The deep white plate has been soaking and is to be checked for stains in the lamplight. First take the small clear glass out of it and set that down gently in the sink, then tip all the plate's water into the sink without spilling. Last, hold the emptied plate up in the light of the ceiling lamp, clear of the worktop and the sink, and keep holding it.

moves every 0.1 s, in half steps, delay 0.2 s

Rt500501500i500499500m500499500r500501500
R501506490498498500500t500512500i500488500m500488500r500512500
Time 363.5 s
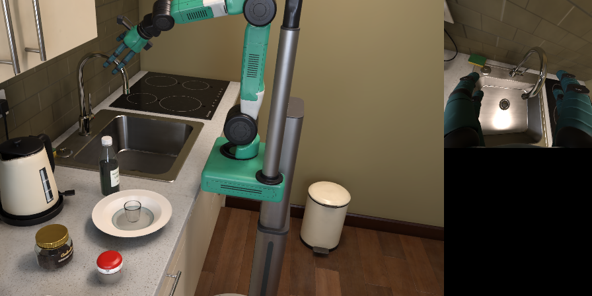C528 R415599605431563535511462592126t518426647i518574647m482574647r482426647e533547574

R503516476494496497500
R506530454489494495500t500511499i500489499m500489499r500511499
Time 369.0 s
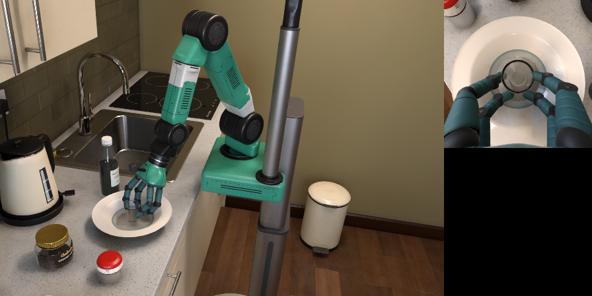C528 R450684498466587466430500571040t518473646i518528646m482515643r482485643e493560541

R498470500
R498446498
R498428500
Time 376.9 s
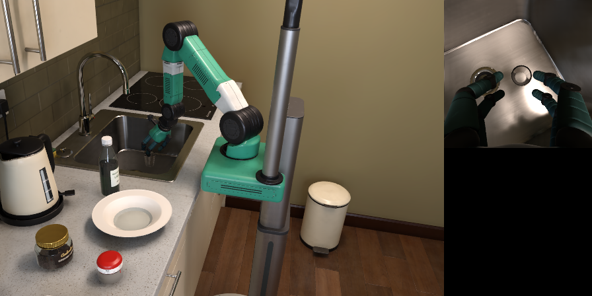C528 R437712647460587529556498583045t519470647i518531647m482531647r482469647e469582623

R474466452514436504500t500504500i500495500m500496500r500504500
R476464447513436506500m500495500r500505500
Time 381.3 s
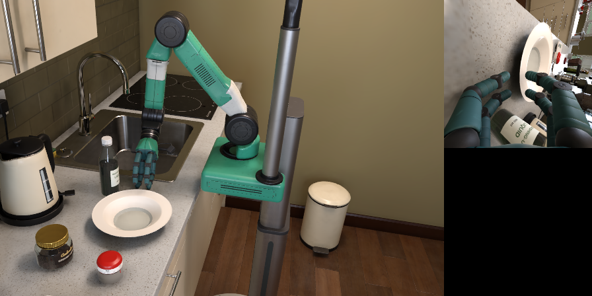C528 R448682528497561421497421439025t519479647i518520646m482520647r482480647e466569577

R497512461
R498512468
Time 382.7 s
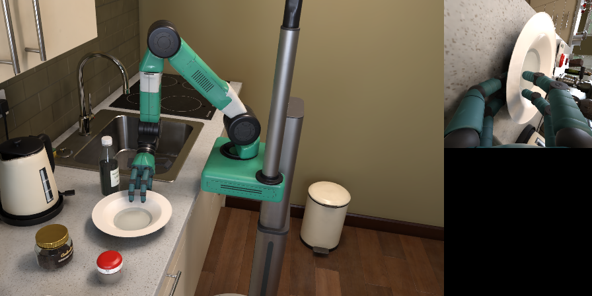C528 R447687514497561421497421439012t519486647i518514647m482513647r482487647e461574565

Rt500505500i500495500m500499499r500506499
Rt500505500i500495500m500499499
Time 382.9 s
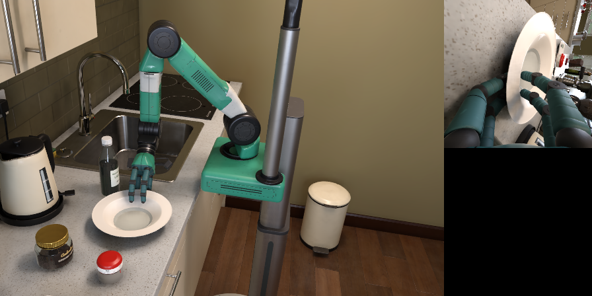C528 R447687514497561421497421439006t519489647i518511647m482510647r482491647e461574565

Rt500504498i500493497m500490496r500509496
Rt500514492i500478488m500474487r500523487
Rt500523485i500465477m500462476r500535476
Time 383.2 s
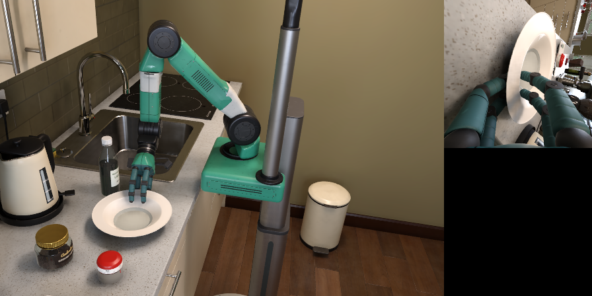C528 R447687514497562421497421439001t519492647i518510647m482511647r482492647e461574565

Rt500526483i500462473m500460471r500539471
Ri500463474r500538472
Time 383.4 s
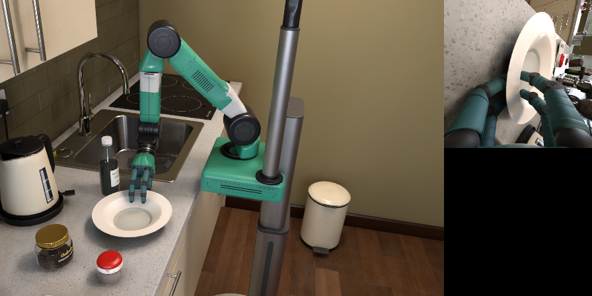C528 R447687514497562421497421439000t519493646i518508646m482508647r482493647e461574565

R500498502498500500500m500461472
R500496502494500501500
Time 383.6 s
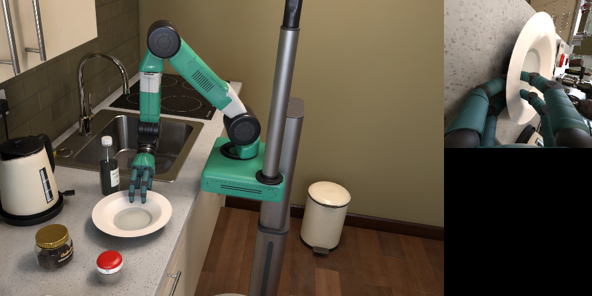C528 R447687514496562421497421438000t519494645i518508646m482508646r482494646e461574565

R500494502486500500500
R500494502480500501500
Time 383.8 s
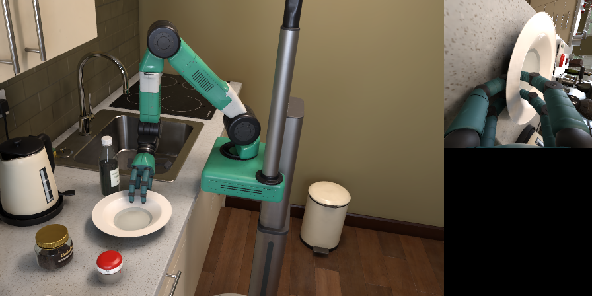C528 R447687514496561421497421439000t519494645i518508646m482508646r482494646e461574565

R500490502476500501500
R500484502472500500500
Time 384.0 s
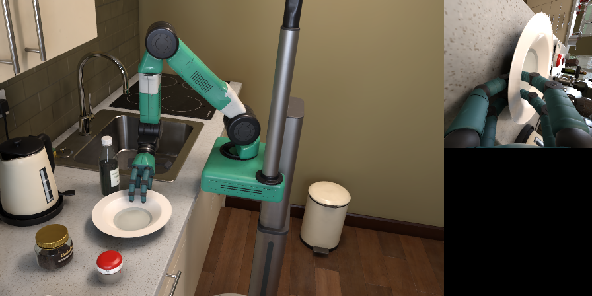C528 R447686514496557418497418443000t519494645i518508646m482508646r482494646e459575566

R502474502474500501500
R500464502476500501500t499523486i500462472r500538473
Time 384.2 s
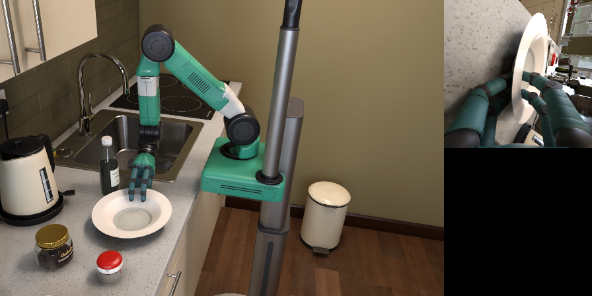C528 R447686514496551414498414449000t519495645i518508646m482508647r482494646e457578568

R502454502482500502500
R502446502488500500500i500461471m500458470
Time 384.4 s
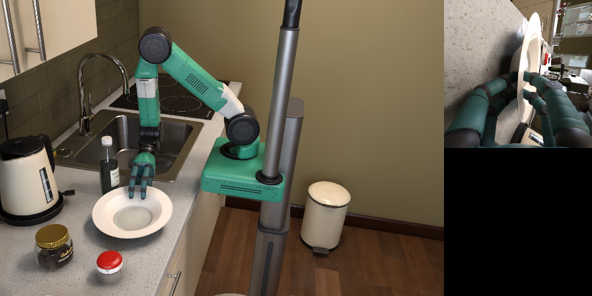C528 R447683514496544410498410456000t519495645i518509647m482509648r482494646e454580570

R502448502
R500456500
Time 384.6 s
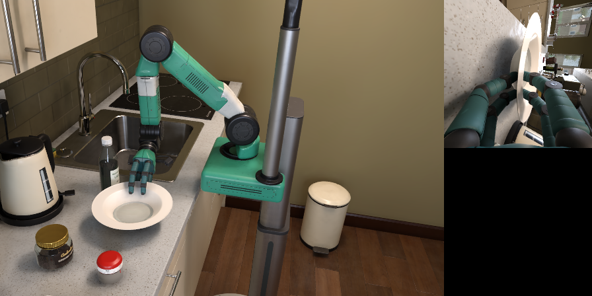C528 R447678514496540408498408460000t519495645i518509647m482509648r482494646e455579572

R500472500m500458468
hold
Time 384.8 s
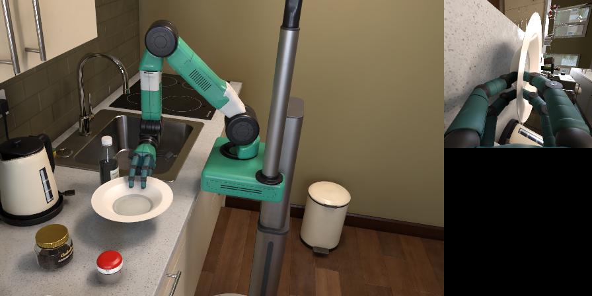C528 R447673514496539408498408461000t519495645i518509647m482509648r482494646e459575572

hold
hold
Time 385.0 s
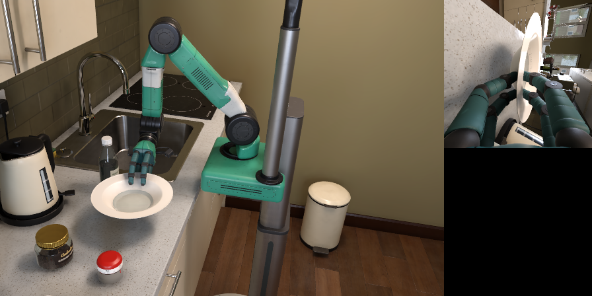C528 R447671514496539408498408461000t519495645i518509647m482509648r482494646e462572572

hold
R500498502494500501500
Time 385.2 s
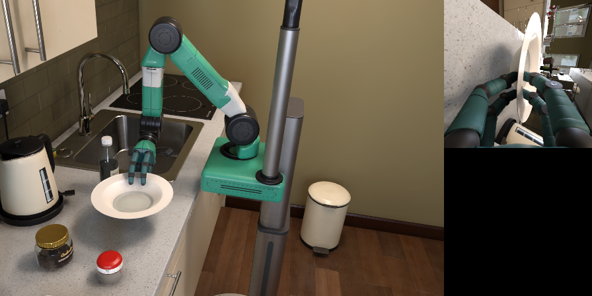C528 R447671514496539408498408461000t519495645i518509647m482509648r482494646e462572572

hold
Rt500522487
